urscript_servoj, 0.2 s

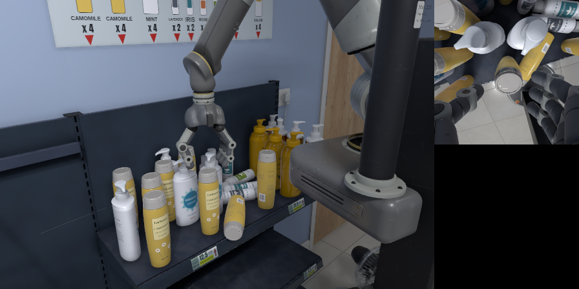R joints -55 23 -23 122 2 45 108, 425 257 253, 0 0 -100, -12 -99 0, 76, tips 0 -51 176, 30 48 178, 0 49 178, -30 48 178. Torso joints 891. Base. Camera -368 568 601, 86 -38 -33, -41 -91 -3
servoj([-0.9643, 0.3927, -0.3960, 2.1213, 0.0350, 0.7772, 1.8932])
rq_move(128)
set_thumb([0.000, -0.051, 0.176])
set_index([0.030, 0.048, 0.178])
set_middle([0.000, 0.049, 0.178])
set_ring([-0.030, 0.048, 0.178])
set_torso([0.891])
set_base([0.000, 0.000, 0.0000])

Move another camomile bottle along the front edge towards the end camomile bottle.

servoj([-0.9566, 0.3945, -0.3983, 2.1229, 0.0408, 0.7742, 1.8898])
rq_move(127)
set_index([0.030, 0.049, 0.178])
set_ring([-0.030, 0.049, 0.178])
